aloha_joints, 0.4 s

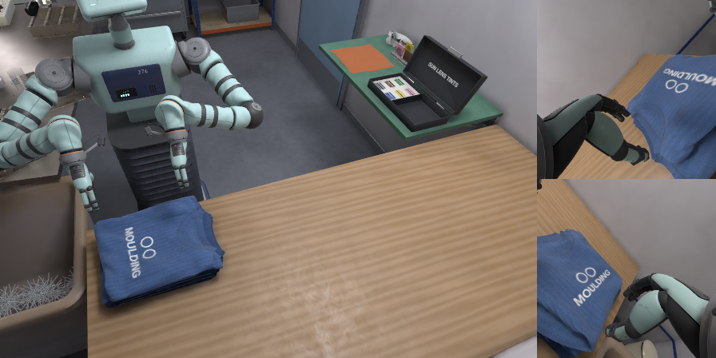R joints 55 53 -31 125 82 -119 98, 499 -179 219, 9 0 -100, 100 3 9, 53, tips 13 8 105, 17 73 105, 4 74 105. L joints 67 37 -44 119 82 -130 116, 497 71 219, 10 -1 -100, -99 3 -10, 58, tips 13 -4 105, 18 -75 105, 3 -76 106. Torso joints 245. Base. Camera 1205 66 985, -61 25 -75, 35 94 3
[1.167, 0.653, -0.768, 2.078, 1.438, -2.276, 2.021, 0.72, 0.013, -0.004, 0.105, 0.018, -0.075, 0.105, 0.003, -0.076, 0.106, 0.953, 0.922, -0.545, 2.180, 1.435, -2.077, 1.718, 0.66, 0.013, 0.008, 0.105, 0.017, 0.073, 0.105, 0.004, 0.074, 0.105, 0.245, 0.000, 0.000, 0.000]

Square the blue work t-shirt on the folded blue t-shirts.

[1.070, 0.668, -0.843, 2.257, 1.253, -2.284, 2.080, 0.44, 0.013, -0.017, 0.104, 0.018, -0.065, 0.106, 0.003, -0.066, 0.105, 0.849, 0.893, -0.600, 2.351, 1.216, -2.057, 1.782, 0.44, 0.013, 0.016, 0.104, 0.017, 0.063, 0.106, 0.004, 0.065, 0.105, 0.245, 0.000, 0.000, 0.000]
